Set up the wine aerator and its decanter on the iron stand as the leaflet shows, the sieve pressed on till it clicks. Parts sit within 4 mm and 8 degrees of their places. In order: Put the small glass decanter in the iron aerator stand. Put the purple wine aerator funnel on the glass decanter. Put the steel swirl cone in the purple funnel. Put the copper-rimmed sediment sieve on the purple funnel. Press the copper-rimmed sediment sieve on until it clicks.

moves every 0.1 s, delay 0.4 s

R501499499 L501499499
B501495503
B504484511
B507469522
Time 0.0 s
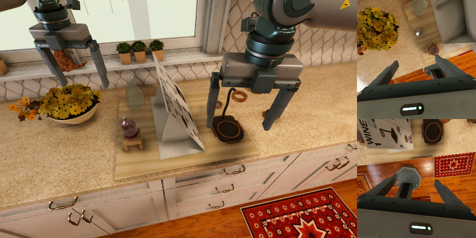C545 R535581324500600500600500494128e619525317 L423581369500600500600500494128e362527311

L506498499 B511457530
R507501499 B513449535
B513447536
B512451534
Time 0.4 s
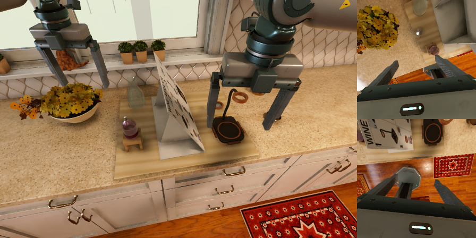C545 R536580324500600500600500494128e620525316 L424582369501600500600499494128e364527312

B510460528
B507473519
B503488509
hold
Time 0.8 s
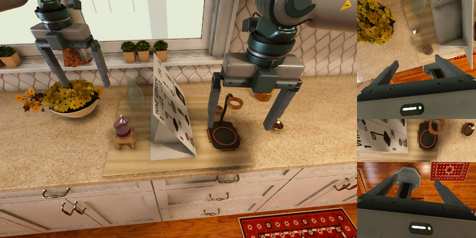C545 R535581324499600500600501494128e616526315 L423581369500600500600500494128e360527313

hold
hold
hold
hold
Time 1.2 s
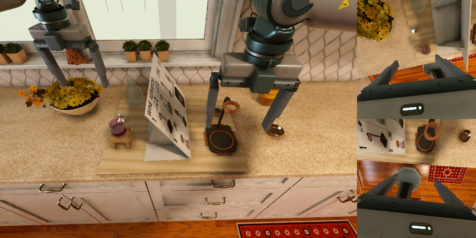C545 R534581323499600500600501494128e616525317 L422581369500600500600500494128e360527310

hold
hold
hold
hold
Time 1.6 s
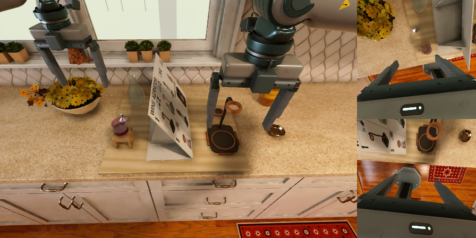C545 R535581324500600500600500494128e619525317 L423581369500600500600500494128e363527311

hold
hold
R507500506 L503503505503501500460
R513500514 L505507512507501499460
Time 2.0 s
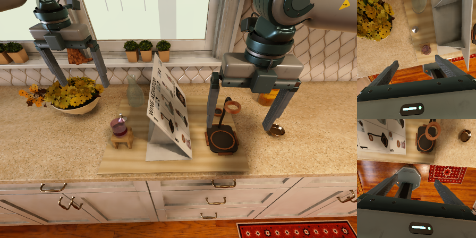C545 R535581323500600500600500494128e619525317 L423581369500600500600500494128e362527311

R521500525 L507513521512502498460
R527499533 L509517529515502498485
R532499540 L510521535518503497500
R535500543e516510490 L511522537520503497500
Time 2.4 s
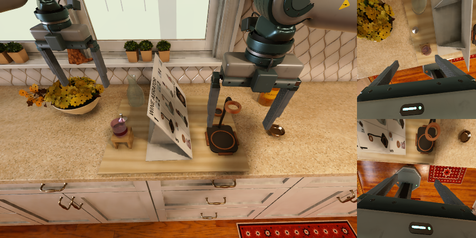C545 R536581325500600500600500494128e619526317 L424582370500600502600500493110e362527311

R537500544 L511522538521504497500
R536500544 L512522538521504497500
R535500542e507505495 L511522538520504497500e497519502
R531500538e504496495 L511521538521503497500e498519502
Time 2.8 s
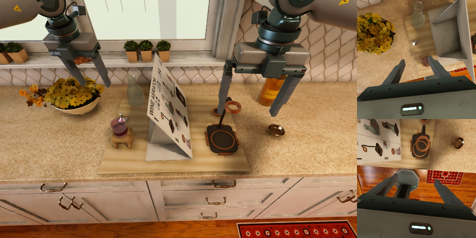C545 R545581337499600499600501494128e624530314 L426589381504598520600498490080e361532311

R525499530e502493496 L511521538521503497500e499521503
R517499521e500496499 L511521537521503497500e500524504
R509498511 L511520537521504497500
L511520537521504496500
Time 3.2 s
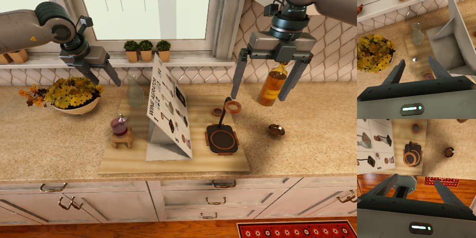C545 R558581353499600499600501494128e629533311 L430597396508590543599498485080e359538311

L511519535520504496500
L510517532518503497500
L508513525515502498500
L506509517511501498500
